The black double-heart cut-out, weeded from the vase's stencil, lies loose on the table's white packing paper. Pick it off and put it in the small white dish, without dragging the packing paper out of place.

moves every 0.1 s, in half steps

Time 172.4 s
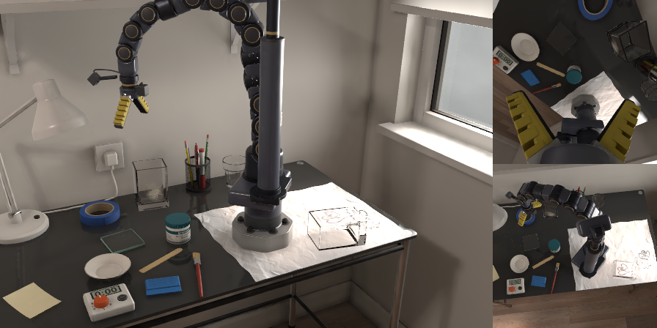C523 R430609579499600500532501595088e471534576

R500500500500500500495
R512504509
R527510520498500499488
R545518533498502499500
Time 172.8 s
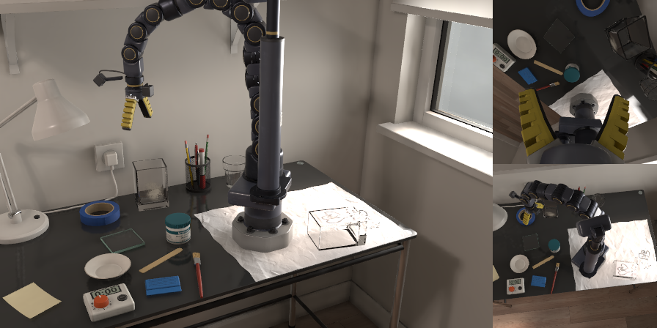C523 R434611582500600499532501595076e473534578

R559520547498502499488
R574524559496504499500
R582526562496504501487
R584526560
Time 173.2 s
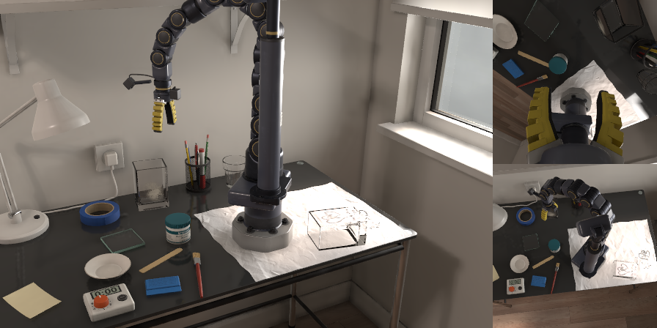C523 R450617594499600496534504594055e484535587

R586524561498502499486
R588524562496504499500
R588524562496504499492
R586522563496504499500
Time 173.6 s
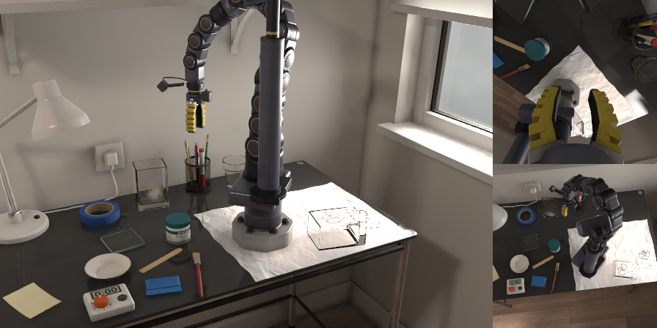C523 R469622608499600494536506593038e499537596

R588522562497504497500
R591522559496506499500
R592522557496506499500
R592522551496504499500
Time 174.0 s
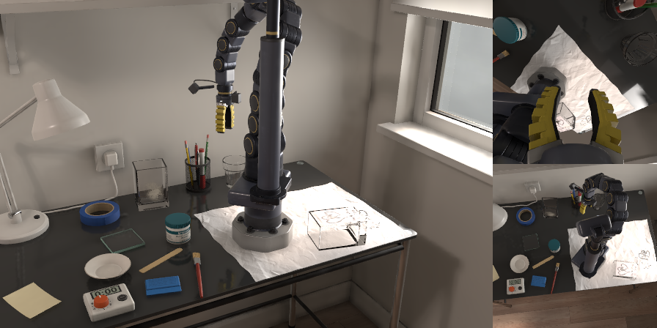C523 R489627620500600491540508591038e512540604

R596526546496504499500
R599528538496506501500
R602530531497506501500
R600534524497504501500
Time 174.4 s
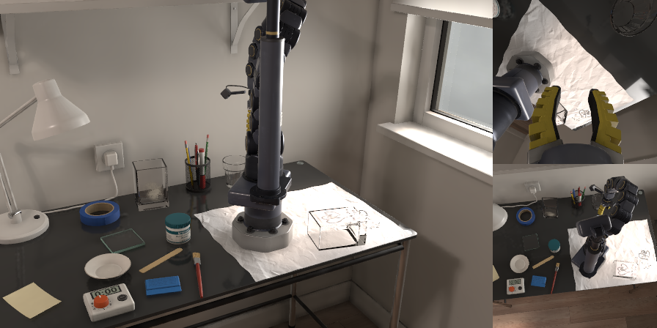C523 R509633628499599488543511590038e526544610

R598540517500504500500
R599542508500506500500
R600546500500506500500
R596548494502504501500
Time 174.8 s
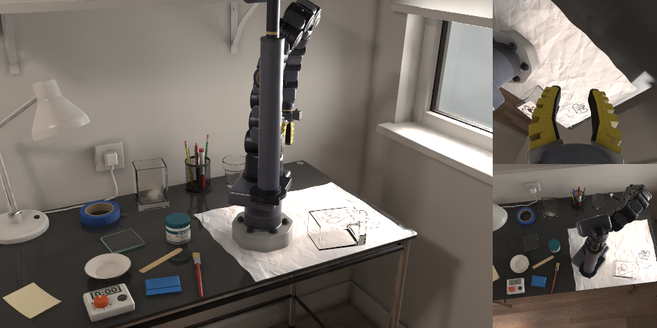C523 R533643630498599488546512588038e540551613

R594552487504504499500
R590554480504504499500
R589556473504504499500
R588558468507504498500
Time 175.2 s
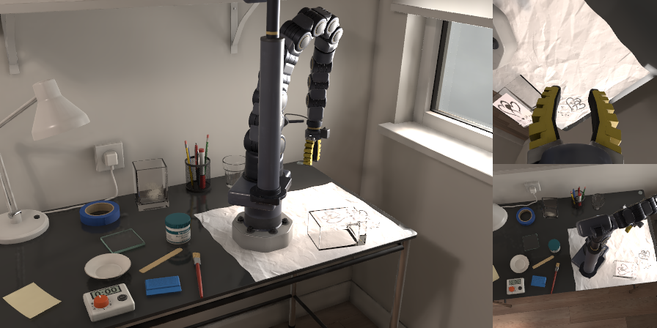C523 R554656625497600491549509587038e555559613

R585560465507504498500
R579560465507504498500
R578564462505504498500
R573564463505504498500
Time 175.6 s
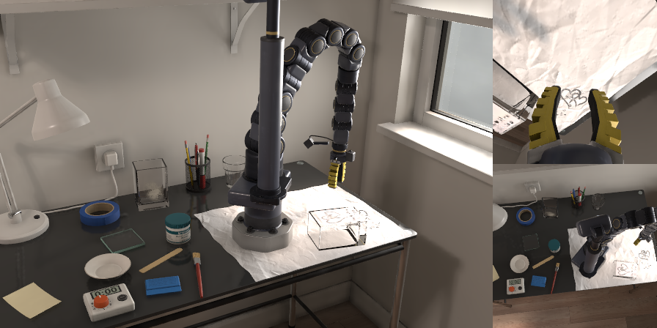C523 R571670617498600496552505586038e571571610

R567562467507504498500
R556556469505504498500
R547546477
R534536483503502497500
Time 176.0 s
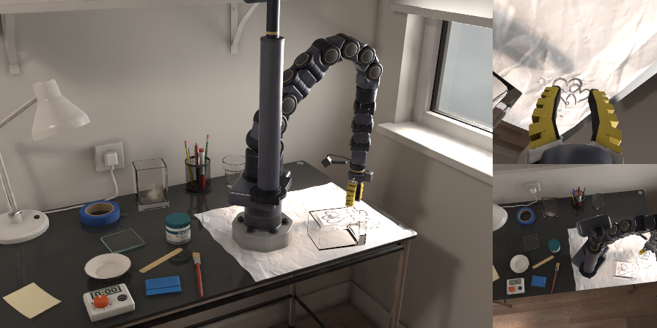C523 R583681610499600499554501584038e582582606

R521524489
R511514493
R505504498
hold
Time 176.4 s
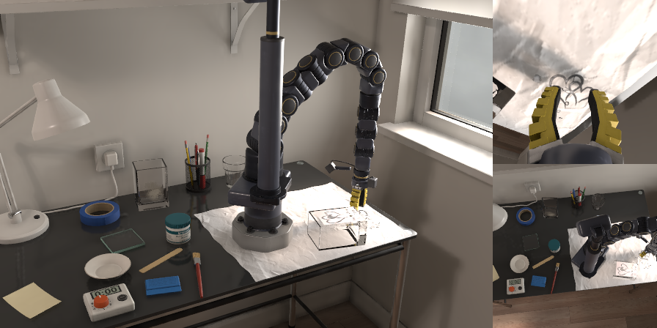C523 R585684609500600500554500584038e585586605

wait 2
R502502501
R504506499
R504510499
R504510499
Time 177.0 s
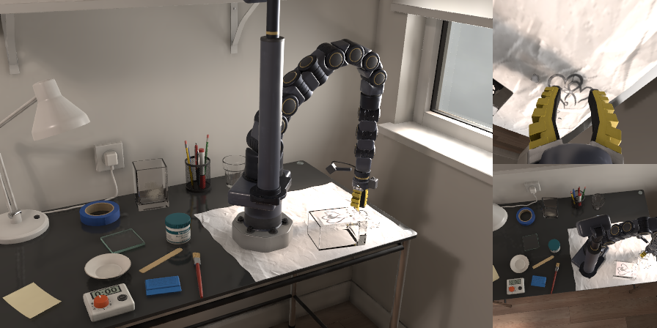C523 R586685609500600500554500584038e586587605

R505510498
R505510498
R503508499
R500506500
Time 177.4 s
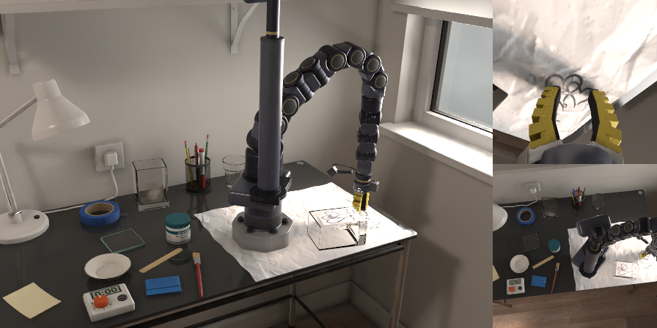C523 R587687609500600500554500584038e587589606

R500506500
R500508500
R500500500500500500497
R500500500500500500505
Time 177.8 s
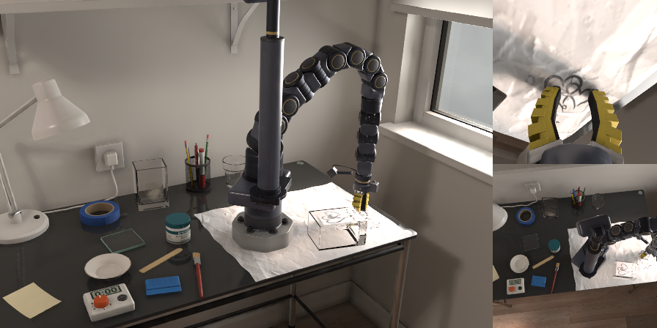C523 R587687609500600500554500584037e587589606

R500500500500500500508
R498500499500500500490
R500500500500500500497
R500500500500500500490
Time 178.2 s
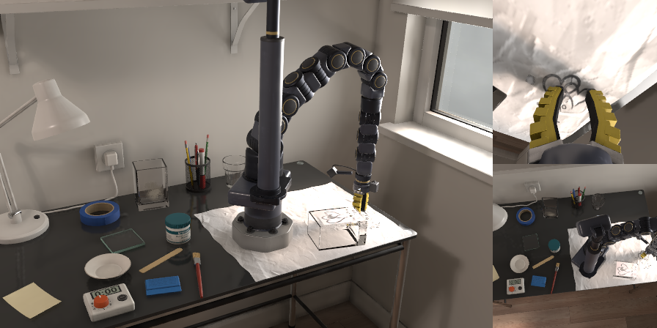C523 R587687609500600500554500584031e586589606

R500500500500500500490
R500500500
R503502503500500500492
R504502506
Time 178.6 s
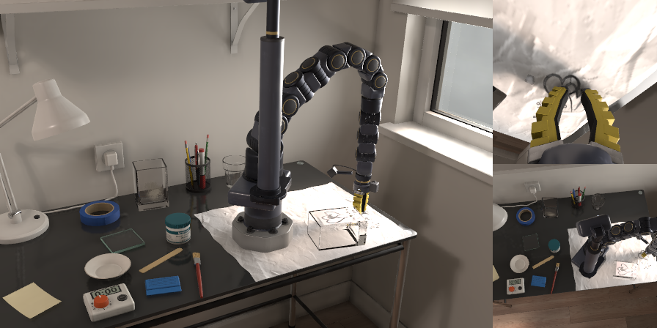C523 R587688609500600500554500584017e587589606

R504500508500500500492
R504500508
R504500508500500500495
R504500508500500500495
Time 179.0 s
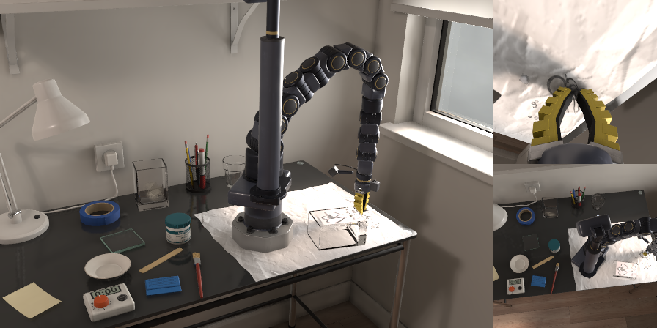C523 R588688611500600500554500584003e587589606

R504500508
R504500506
hold
hold
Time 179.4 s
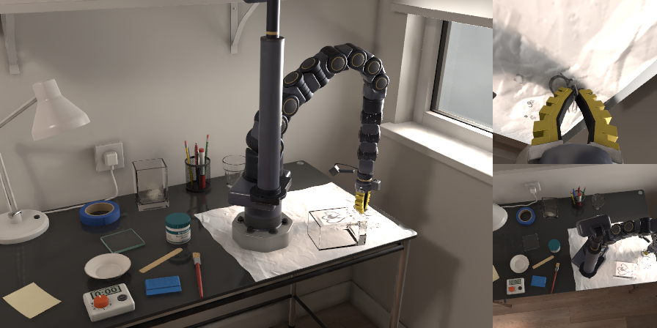C523 R589688612500600500554500584002e588590606

R493490502
R487480506
R479470510497500501500
R475466510
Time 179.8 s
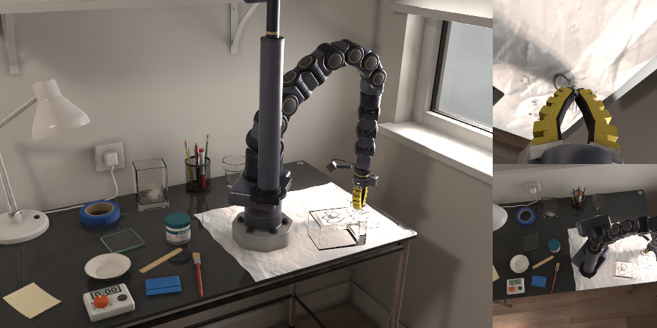C523 R586684613500600500554500584002e585586607

R478468509497500501500
R485476507498500499500
R492488505
R497496503
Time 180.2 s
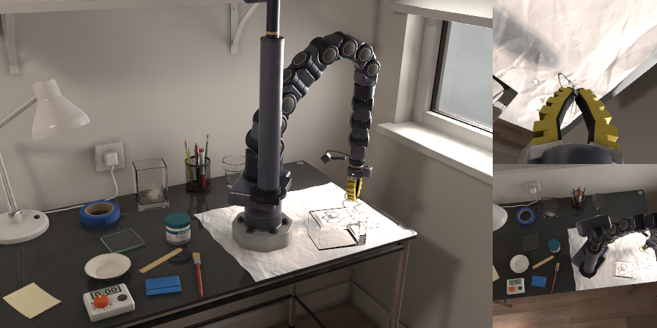C523 R582678615500600498554501584002e581581608

hold
hold
hold
hold
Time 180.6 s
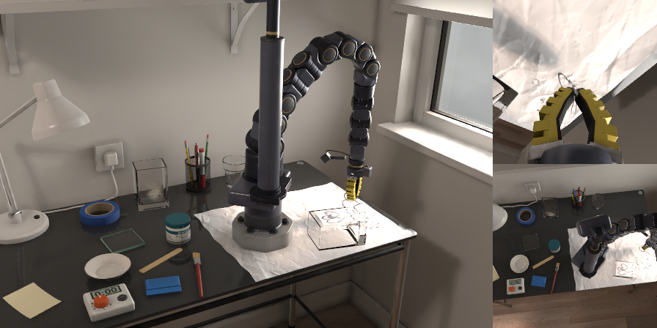C523 R582678615500600498554501584002e581581608

hold
hold
R488484504498500499500
R473468509
R460452517497500501500
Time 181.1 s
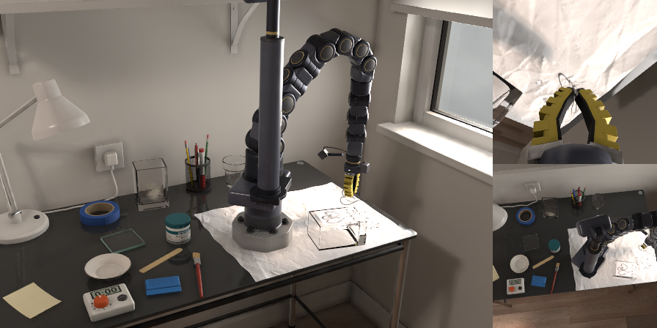C523 R580675616500600498554502584002e578577609

R446442521496502501500
R434436523494500500500
R427434526494500500500
R420436526494500500500
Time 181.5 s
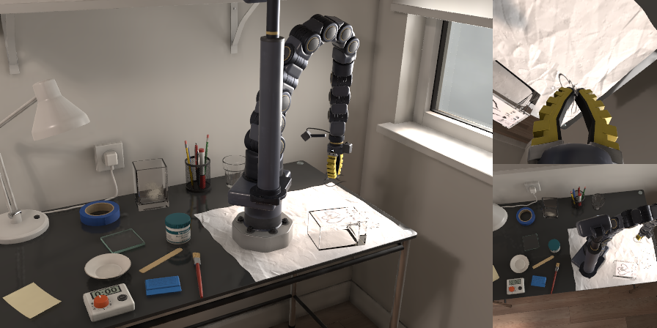C523 R566661621500600494554505584002e564565611

R416440527494500500500
R414446526493500502500
R412448525494500500500
R408452520494500500500
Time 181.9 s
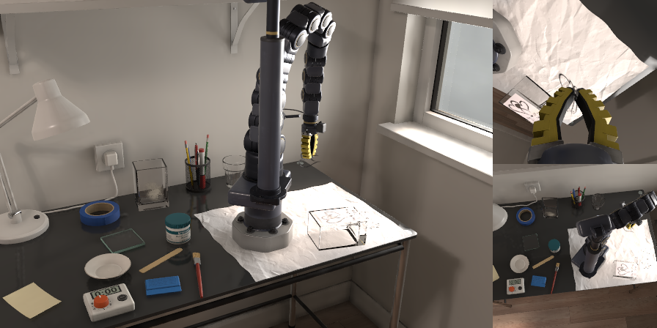C523 R546649627501599489554509584002e548554613

R405454516494500500500
R403460509
R403462503499500497500
R401466496497500497500
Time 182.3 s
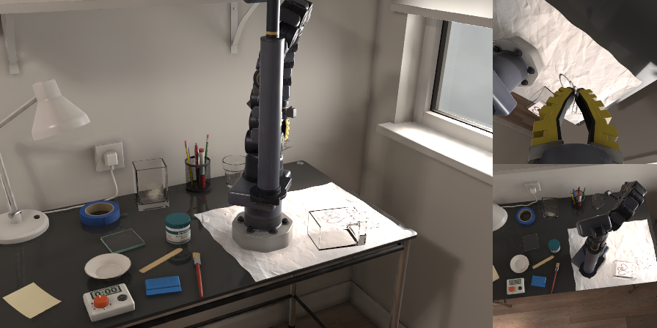C523 R525639629502599486554510583002e532548613

R399468491499500497500
R398472482501500498500
R399478474501498496500
R400484466
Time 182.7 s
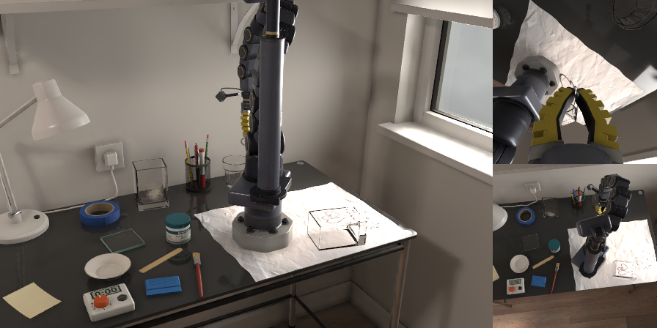C523 R502633625505599486554509584002e516543610

R404488461503498499500
R406496453503498497500
R408502448503500499500
R411510440503500499500
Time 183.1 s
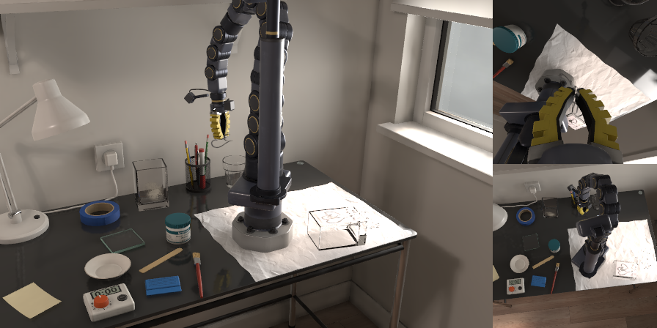C523 R484632616507599488553507584002e499541605

R415518435504498499500
R421524431
R425528430504498501500
R431532426504498501500
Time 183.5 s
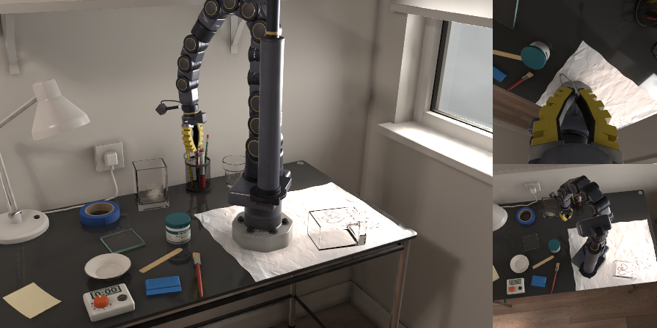C523 R464637600507599491553504585002e481544597

R434536423505500504500
R439540422505500504500
R441542421505500504500
R444542420
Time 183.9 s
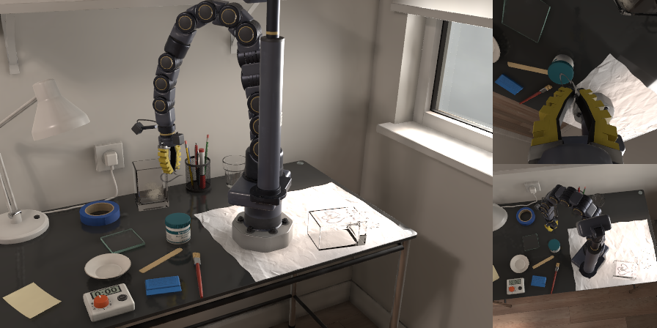C523 R450645583506600495553501585002e465550583

R444544420503498503500
R444544420505498504500
R447544419503500503500
R447546419503500503500
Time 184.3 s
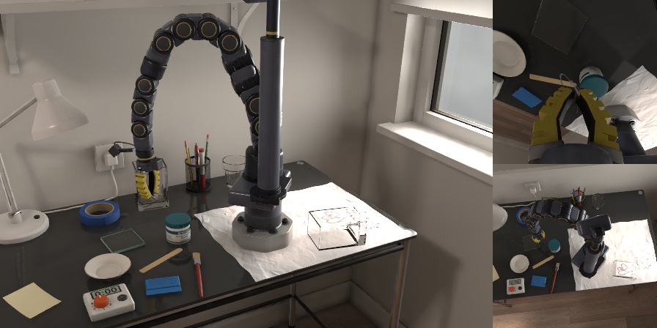C523 R437655565504600498552500585002e452559566

R450548422
R448548421501500503500
R449550424503500503500
R452550427501498503500
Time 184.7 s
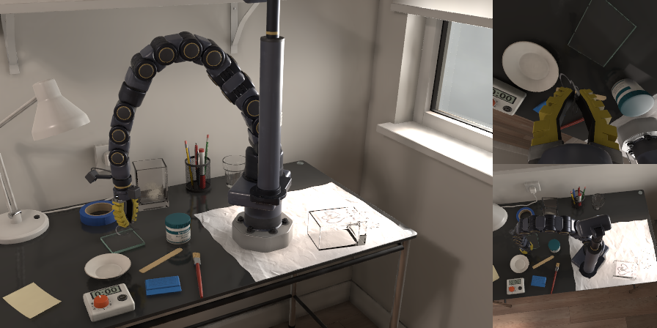C523 R426666547502600500552498585002e443571549

R457548431499498504500
R465542443
R473536456
R483526470499500502500
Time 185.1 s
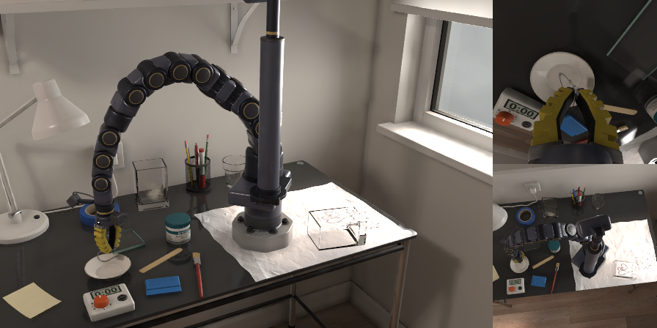C523 R418675534501600500552499586002e438582538

R490516481
R495506490
R499502497
hold
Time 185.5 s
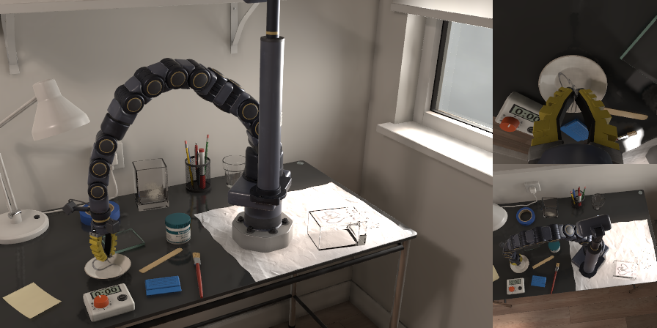C523 R417677532500600500552500586002e438584536

hold
R501520496
R501538492
R502536494
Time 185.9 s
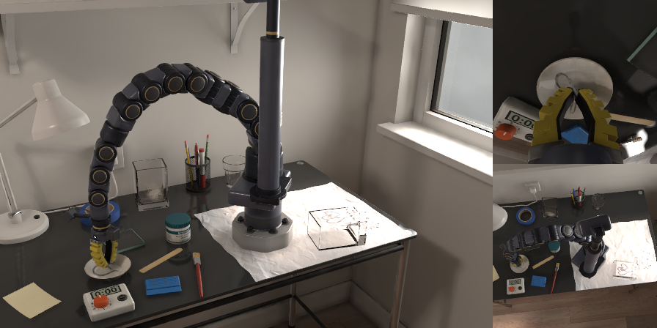C523 R417682531500600500552500586002e437588536

R501526498
R501514498
hold
hold
hold
